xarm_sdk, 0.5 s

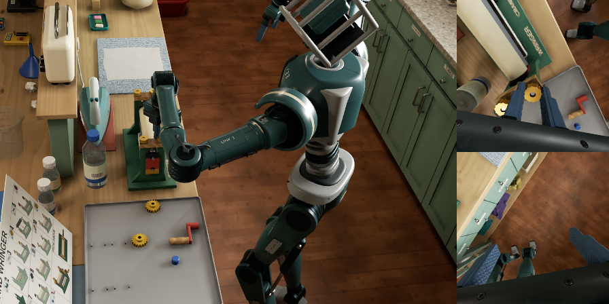R 356 -289 1193, 26 1 -96, 0 -100 -1, 110. L 407 298 1064, 1 1 -100, -100 8 -1, 24. Base. Camera -415 1521 2286, 33 -68 -65, -86 -50 9
right.set_servo_cartesian([356.2, -288.6, 1192.8, -179.4, -15.2, -0.1])
right.set_gripper_position(850)
left.set_servo_cartesian([407.0, 298.5, 1063.6, -179.5, 0.7, -94.5])
left.set_gripper_position(185)
base.move(0.0, 0.0, 0.0)

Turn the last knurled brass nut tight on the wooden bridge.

right.set_servo_cartesian([356.7, -288.4, 1192.8, -179.4, -15.2, -0.1])
left.set_servo_cartesian([408.2, 298.6, 1063.5, -180.3, 0.9, -140.6])
left.set_gripper_position(108)
base.move(-0.1, 0.0, 0.0)
